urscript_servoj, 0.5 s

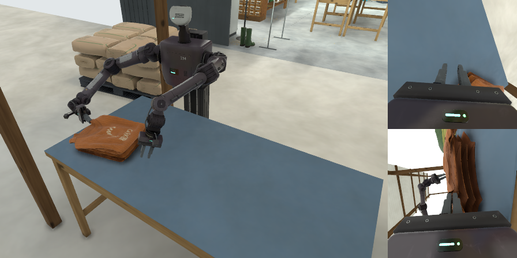R joints 43 66 -76 50 13 85 -21, 529 -417 74, 35 93 -10, -4 -10 -99, 2. L joints 103 14 -125 57 -47 30 0, 685 92 101, 20 -28 -94, 54 -77 34, 25. Torso joints 680. Base. Camera 1504 756 962, -74 -36 -57, -43 90 -1
servoj([0.7591, 1.1466, -1.3309, 0.8784, 0.2272, 1.4906, -0.3609]) # right
rq_move(249) # right
servoj([1.8023, 0.2514, -2.1869, 0.9892, -0.8138, 0.5212, -0.0003]) # left
rq_move(196) # left
set_torso([0.680])
set_base([0.000, 0.000, 0.0000])

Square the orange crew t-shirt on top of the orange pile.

servoj([0.7588, 1.1475, -1.3296, 0.8798, 0.2262, 1.4910, -0.3598]) # right
rq_move(212) # right
